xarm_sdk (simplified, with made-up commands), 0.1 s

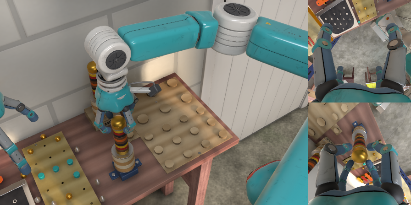R 487 4 203, 0 1 -100, 15 99 1, 45, tips 0 -30 123, 29 0 123, 0 29 123, -28 0 123. L 508 249 374, 0 0 -100, 0 -100 0, 126, tips 0 73 123, 73 0 123, 0 -73 123, -73 0 123. Camera 109 336 819, 42 -52 -74, -79 -61 -2
right.set_servo_cartesian([487.2, 4.0, 203.4, 179.5, 0.1, 171.4])
right.set_gripper_position(305)
right.move_thumb(0.0, -29.5, 122.6)
right.move_index(28.9, 0.0, 122.8)
right.move_middle(0.0, 29.1, 123.4)
right.move_ring(-28.4, 0.0, 122.5)
left.set_servo_cartesian([507.7, 248.9, 373.6, 180.0, 0.1, 0.0])
left.set_gripper_position(850)
left.move_thumb(0.0, 72.7, 123.1)
left.move_index(72.8, 0.0, 123.1)
left.move_middle(0.0, -72.8, 123.1)
left.move_ring(-72.8, 0.0, 123.1)

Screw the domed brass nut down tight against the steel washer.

right.set_servo_cartesian([487.1, 4.2, 203.2, 179.6, 0.1, 171.4])
right.set_gripper_position(330)
right.move_thumb(0.0, -30.5, 122.6)
right.move_index(31.1, 0.0, 122.8)
right.move_middle(0.0, 31.7, 123.3)
right.move_ring(-31.4, 0.0, 123.5)
left.set_servo_cartesian([507.9, 248.9, 373.6, 180.0, 0.1, 0.0])
